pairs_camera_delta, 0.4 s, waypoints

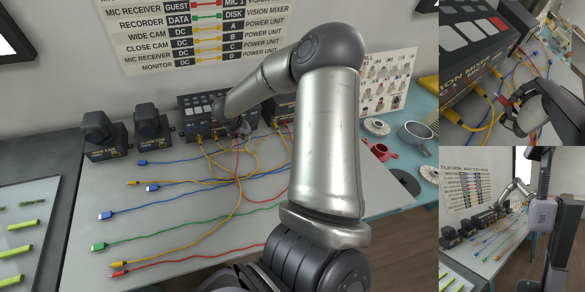R 57 -35 724, -25 48 84, 94 -9 33, 1, tips 15 29 90, 16 47 92, 6 38 52, -9 36 47. Base. Head -35 52. Camera 631, 0 -61 -79

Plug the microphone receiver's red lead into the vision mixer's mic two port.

position x=-9 y=-29 z=+23 rotation rx=+0.1 ry=-0.1 rz=-0.1 grip=-1 thumb thumb_x=+3 thumb_y=+23 thumb_z=-16 index index_x=+5 index_y=-21 index_z=-19 middle middle_x=+0 middle_y=+0 middle_z=+0 ring ring_x=+0 ring_y=+0 ring_z=+0 | base forward=+0 left=+0 turn_left=+0.0 | head pan=+0.1 tilt=+0.0
